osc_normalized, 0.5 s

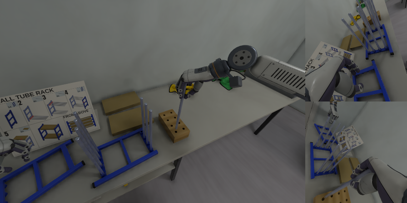R 532 -127 317, 11 20 -97, 26 94 22, 4, tips 15 36 124, 24 54 125, 7 55 126, -10 42 56, -22 41 51. L 308 455 206, 0 0 -100, -83 56 0, 30, tips 16 -24 124, 24 -70 126, 6 -70 125, -10 -40 66, -21 -39 60. Base. Camera 133 0 633, 75 0 -66, 0 -100 0

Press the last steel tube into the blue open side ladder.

[0.105, 0.467, 0.081, -0.002, 0.004, 0.255, 1.00, 0.000, 0.000, 0.000, 0.000, 0.000, 0.000, 0.000, 0.000, 0.000, 0.000, 0.000, 0.000, -0.003, 0.007, 0.000, 0.000, 0.000, 0.000, 0.000, 0.000, 0.000, 0.37, 0.000, 0.000, 0.000, 0.000, 0.000, 0.000, 0.000, 0.000, 0.000, 0.000, 0.000, 0.000, 0.000, 0.000, 0.000, 0.000, 0.000, 0.000]
